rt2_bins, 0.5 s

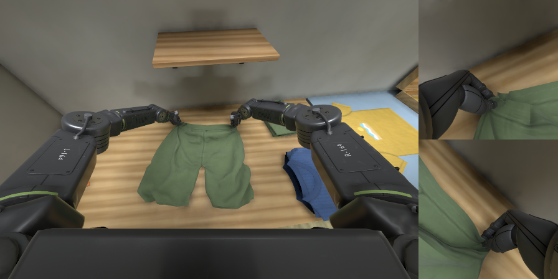R 657 -138 25, -16 6 -99, 97 22 -14, 0, tips 8 35 104, 19 40 105, 4 48 106, -11 38 102, -24 40 92. L 671 173 25, -5 -39 -92, -99 -13 11, 0, tips 14 -32 105, 18 -42 106, 2 -41 105, -10 -38 102, -23 -40 91. Base. Head 0 55. Camera 127 0 642, 57 0 -82, 0 -100 0

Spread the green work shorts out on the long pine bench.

0 132 129 128 128 128 128 121 125 84 139 130 161 135 127 151 131 127 152 129 128 151 128 128 128 128 128 128 128 255 128 128 128 128 128 128 128 128 128 128 128 128 128 128 128 128 128 128 128 128
